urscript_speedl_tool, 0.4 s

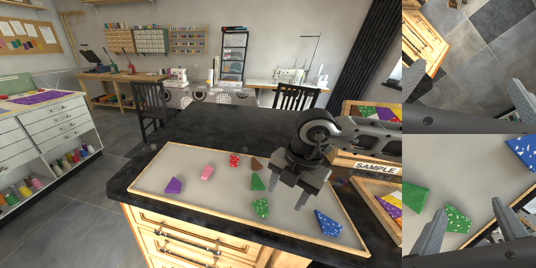R 224 345 259, 1 100 0, 63 0 -78, 61. L -312 -21 -30, 0 100 0, -92 0 -39, 110. Base. Head -23 31. Camera 411, 0 51 86, 100 0 0

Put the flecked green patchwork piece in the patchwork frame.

speedl(in_tool([-0.092, -0.061, 0.034, -0.01, 0.00, 0.81]), a=5) # right
rq_move(114) # right
speedl(in_tool([0.000, 0.000, 0.000, 0.00, 0.00, 0.00]), a=5) # left
rq_move(0) # left
set_base([0.000, 0.000, 0.000])
set_head([0.00, 0.00])
